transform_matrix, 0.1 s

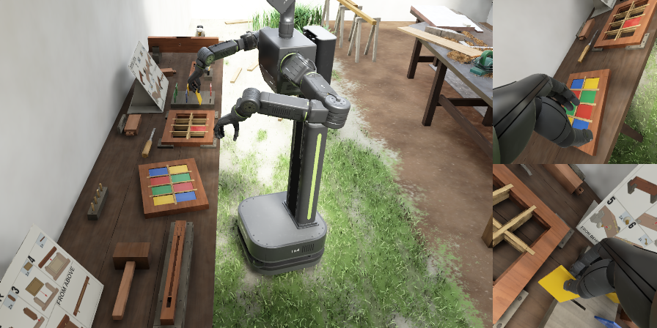R 376 -396 121, -23 3 -97, 93 -27 -23, 0, tips 13 33 105, 17 46 105, 3 45 105, -11 44 102, -23 42 92. L 398 357 268, 0 0 -100, -70 72 0, 39, tips 13 -14 105, 17 -65 106, 3 -65 105, -11 -66 102, -23 -68 92. Base. Camera 747 1710 1076, -25 -79 -55, -96 28 2
right matrix: 0.268 0.935 -0.234 0.376 0.963 -0.268 0.029 -0.396 -0.036 -0.233 -0.972 0.121; gripper: 0.000; thumb: 0.013 0.033 0.105; index: 0.017 0.046 0.105; middle: 0.003 0.045 0.105; ring: -0.011 0.044 0.102; little: -0.023 0.042 0.092
left matrix: -0.717 -0.697 0.001 0.398 -0.697 0.717 -0.002 0.357 0.001 -0.002 -1.000 0.268; gripper: 0.039; thumb: 0.013 -0.014 0.105; index: 0.017 -0.065 0.106; middle: 0.003 -0.065 0.105; ring: -0.011 -0.066 0.102; little: -0.023 -0.068 0.092
base: 0.000 0.000 0.000

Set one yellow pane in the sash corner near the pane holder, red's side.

right matrix: 0.279 0.896 -0.345 0.383 0.959 -0.280 0.048 -0.359 -0.053 -0.344 -0.937 0.121; thumb: 0.014 0.043 0.101; index: 0.017 0.041 0.103; middle: 0.003 0.043 0.104; ring: -0.010 0.044 0.101
left matrix: -0.717 -0.697 0.001 0.397 -0.697 0.717 -0.004 0.357 0.002 -0.003 -1.000 0.268; thumb: 0.013 -0.013 0.105; ring: -0.010 -0.066 0.102
